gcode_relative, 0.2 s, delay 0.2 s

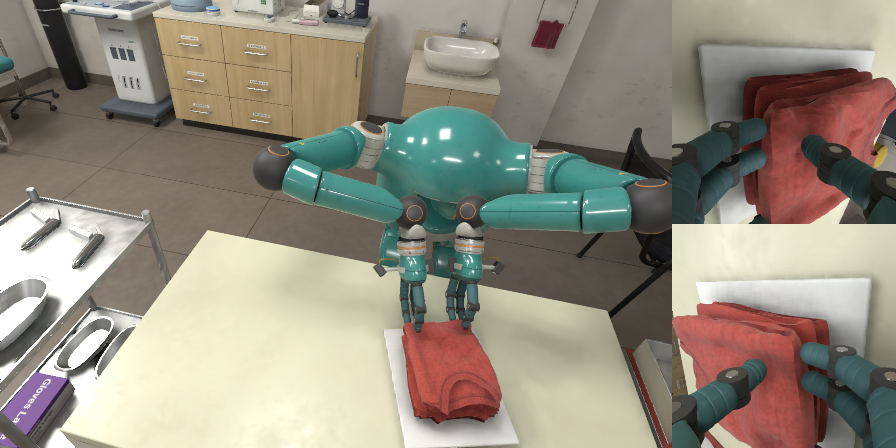R 497 -36 842, 55 23 -81, -78 -21 -59, 24, tips 0 -21 146, 12 20 147, -12 20 147. L 464 63 843, 58 9 -81, 77 24 59, 24, tips 0 21 146, 12 -20 147, -12 -20 146. Base. Camera 1050 -122 1545, -75 -14 -64, -22 97 5

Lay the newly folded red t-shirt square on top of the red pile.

T1 G91 G1 X-10.8 Y-3.6 Z1.7 A-1.3 B4.1 C0.5 S24.1
T2 G91 G1 X-10.8 Y-2.7 Z1.6 A-1.3 B4.1 C-0.1 S24.1
